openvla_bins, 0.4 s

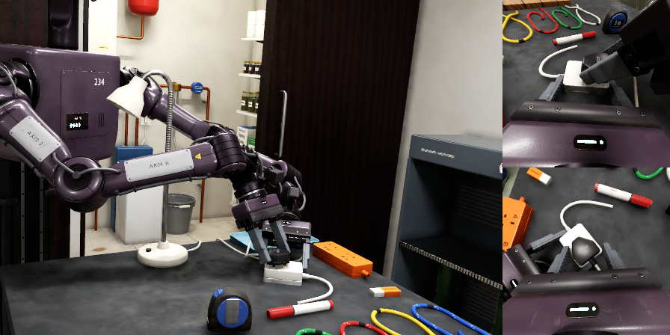R 50 181 1054, 37 91 -17, -62 11 -78, 61. L 70 212 1080, -11 61 -79, -99 -10 7, 80. Camera 429, 8 -98 -19

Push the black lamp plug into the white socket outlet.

128 122 127 128 128 128 139 128 128 127 128 128 128 162
